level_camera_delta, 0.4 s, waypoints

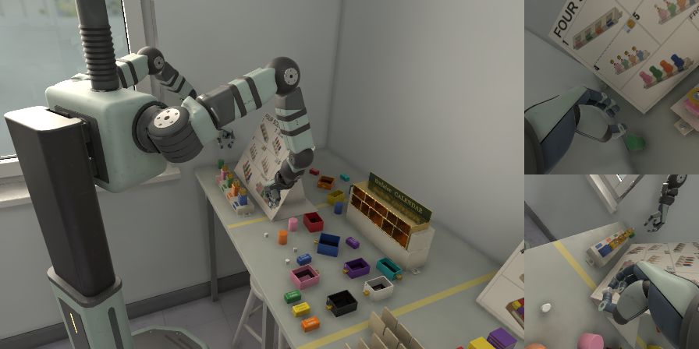R 45 624 992, 0 100 0, -45 0 89, 2, tips 14 28 90, 16 48 91, 5 37 58, -9 34 51. L -145 583 1399, 0 100 -1, -91 0 -42, 22, tips 12 -22 105, 20 -57 106, 5 -57 105, -8 -33 56. Base. Camera 708, 1 46 89, 100 -2 0

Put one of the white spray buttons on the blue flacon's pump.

R436481563499500500498t501504499i500497498m500500497r500500498 L500500500500500500499t500500500i500500500m500500500r500500500 B500500500
